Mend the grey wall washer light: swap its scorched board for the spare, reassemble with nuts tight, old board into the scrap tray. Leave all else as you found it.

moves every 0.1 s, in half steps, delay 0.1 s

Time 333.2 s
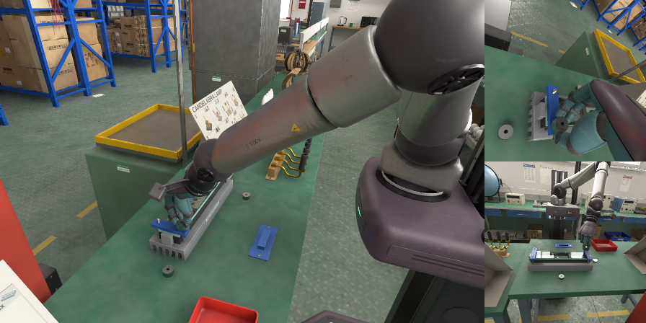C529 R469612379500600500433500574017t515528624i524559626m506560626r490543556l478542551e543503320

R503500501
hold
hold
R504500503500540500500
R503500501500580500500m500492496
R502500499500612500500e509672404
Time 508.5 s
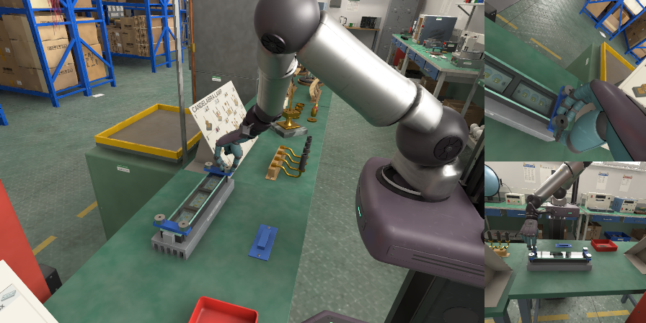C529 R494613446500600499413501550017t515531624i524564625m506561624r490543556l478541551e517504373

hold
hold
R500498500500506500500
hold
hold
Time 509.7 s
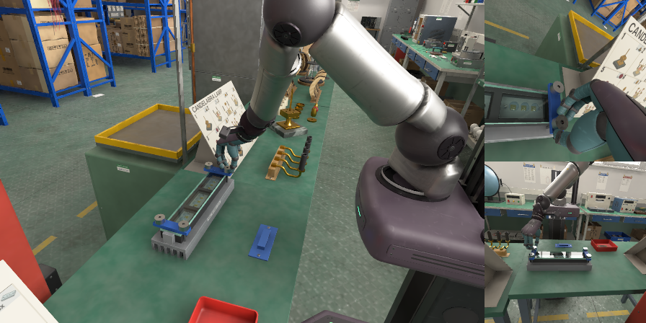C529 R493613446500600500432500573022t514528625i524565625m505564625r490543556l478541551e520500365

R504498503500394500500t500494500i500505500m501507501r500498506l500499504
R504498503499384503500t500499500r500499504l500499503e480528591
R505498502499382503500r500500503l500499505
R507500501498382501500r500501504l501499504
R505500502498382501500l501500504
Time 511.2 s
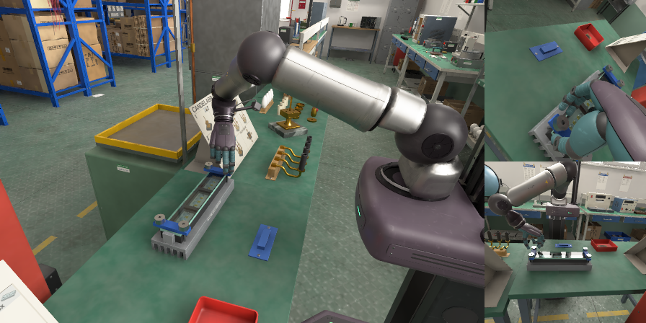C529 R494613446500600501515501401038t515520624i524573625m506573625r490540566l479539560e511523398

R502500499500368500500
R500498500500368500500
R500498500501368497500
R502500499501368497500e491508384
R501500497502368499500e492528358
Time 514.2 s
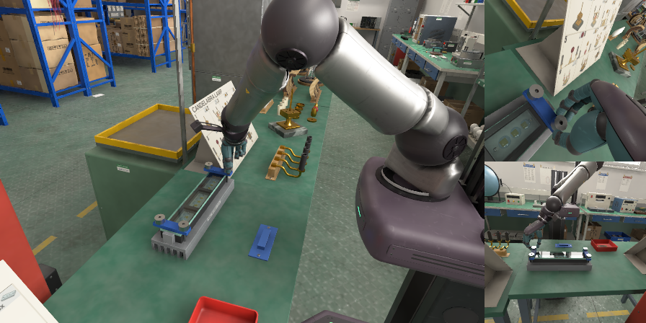C529 R494613446500600499502501600020t515527625i524562626m507561626r490540566l479539560e519506354

R499496498502630499500t501510497i499496498l501500497
R500496500502634499500t503510497i499495498m499496498r500500497
R501498502500636500500m499495497r500500497l501501498
R502498503500636500500m499494498l500500498
R502496503500638500500r500500497l500500498
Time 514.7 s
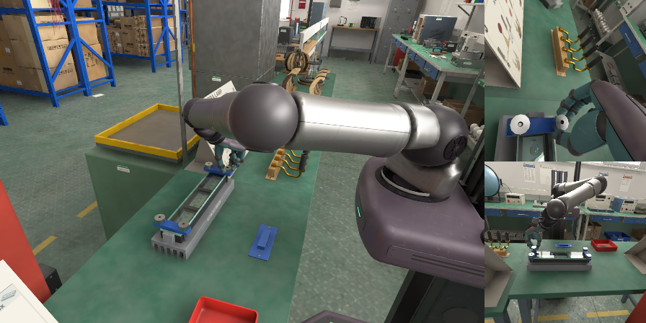C529 R493614446499600500582500557018t514529624i524562625m506561625r490540562l479540556e510534349

R502496503499638498500r500500497l500500498
R503496505497638499500
R503496505498636501500m500495498r500501497l500501498
R505496504498636501500e507468633
R506496506498636501500e523432633
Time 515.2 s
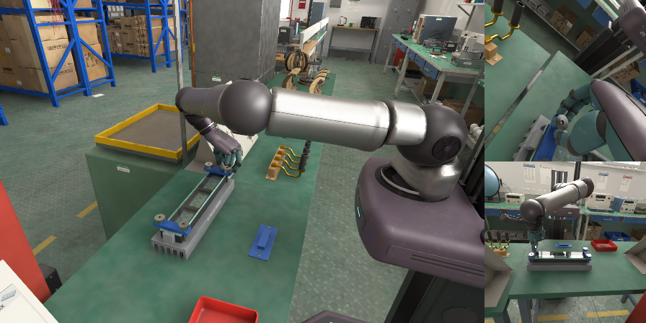C529 R493614445500600501592500461018t514529624i523562625m506560625r490541558l479540553e504540374

R506496506498638501500t503510498m500496498r499501499l500501498e532422620
R505494504499638503500
R505496504498638501500
R505496504499638503500t505510498r500502499
R505496504499638503500
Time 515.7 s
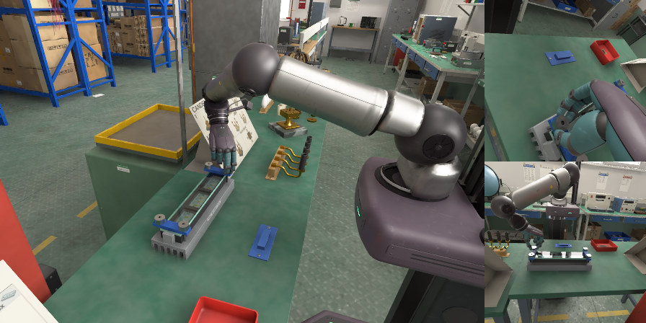C529 R493614445501600501517500402018t513529624i523562625m506561625r490542556l478541551e509527395

R506496503499638503500
R506496503498638501500
R506496503500638500500
R505496502500636500500
R505496502501634502500e511450432
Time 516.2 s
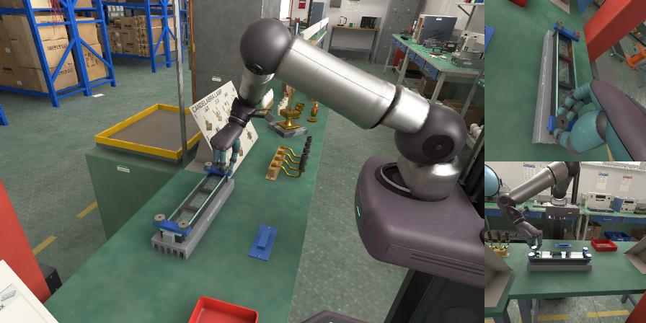C529 R493614446501600500426500432018t515529624i524563625m506561625r490543556l478541551e513517395

R505496502501632502500
R505496502501630502500
R506496499502626499500e514464401
R506496499502618499500
R504496500502608499500
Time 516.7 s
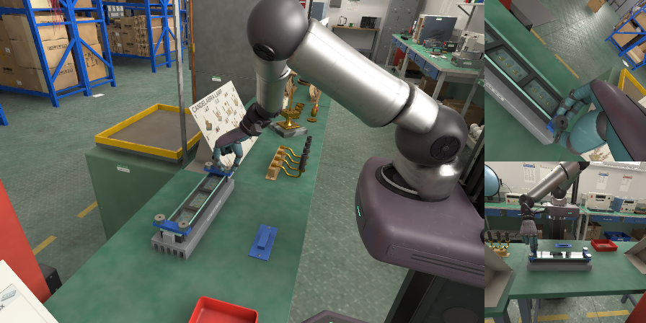C529 R493614446500600499402500520018t515529624i524562625m506561625r490543556l478541551e515507379

R504496500501598502500e519480423
R504496500501590502500
R504496500502582499500
R503498498502576499500
R503498498502566499500
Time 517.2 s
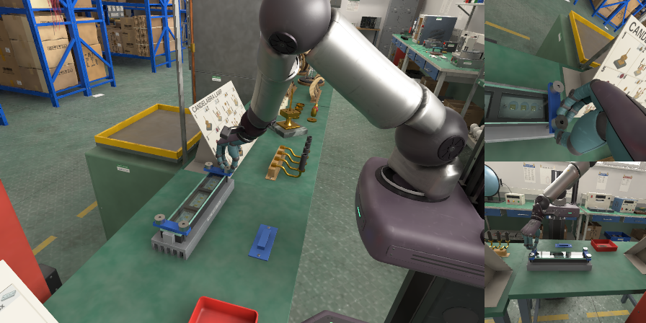C529 R494614446500600499436501577017t513529624i524562625m506561625r490543556l478541551e519502364

R502498499502554499500
R502496499502534499500t508509498i499494499
R503496501502518499500
hold
hold
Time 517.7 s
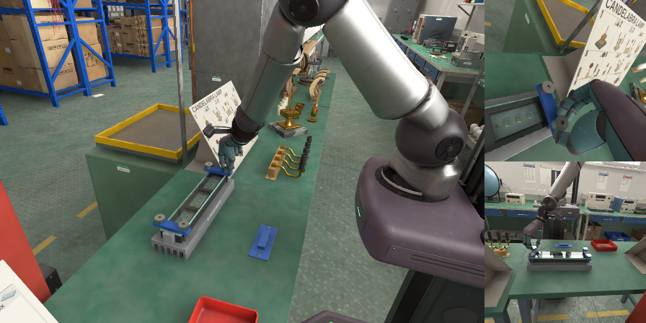C529 R493613446500600500462500592017t515529624i524562625m506562625r490543556l478541551e525493369

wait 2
Rt502505499i499498499m500497499
Rt499500500i500499500m500499500
Rt500498500i500502500m500502500
R504494500t500496500i500504500m500504500
R506476494498494501500t501490500i500512500m500512500r500499502l500499501
R508452486498486501500t501479500i501526499m500523500r500498505l501498505
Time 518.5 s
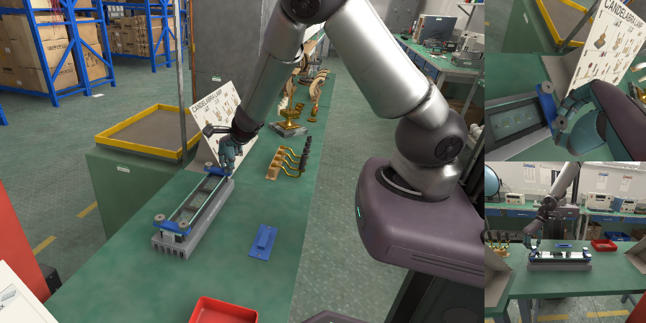C529 R493613446500600500462500593022t514527624i524564626m506564626r490543556l478541551e526492370

R513424470500470500500t500478500i500525500m500524500r500499504l500499504e572430499
R519406455500456500500i499516500r500498506l500499503e600416495
R522406449500452500500t500493500i499505500r500499505l500499504e619412512
R520414453500454500500l501499504e618424515
R518420458500456500500l501500504e599444493
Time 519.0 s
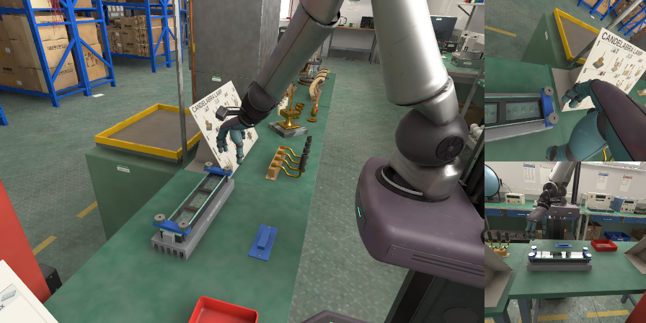C529 R496596438500600500440500580073t515503624i524591626m506590626r490541564l478539557e542478371

R518416454500452500500r500500502e596456472
R522408444500448500500e607458466
R522412449500452500500e608464477
R521426459497460499500e594472492
R513454474497474499500
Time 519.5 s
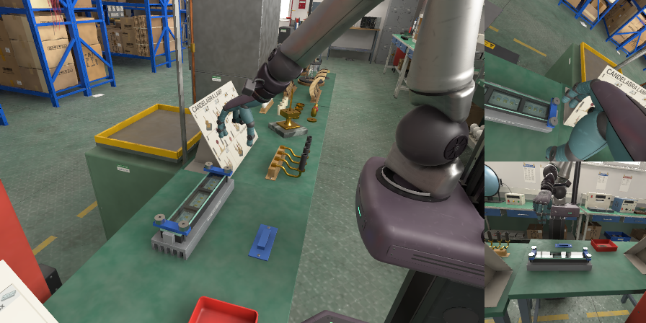C529 R500578428499600501416499555073t515503625i524590626m506591626r490541566l479539560e566467367

R508476489499486498500
hold
hold
hold
hold
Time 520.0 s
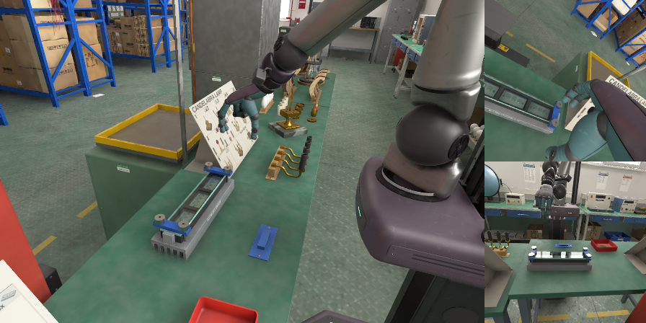C529 R501573425500600500412500547073t515503625i524590626m506591626r490541566l479539560e573465367

hold
hold
hold
hold
hold
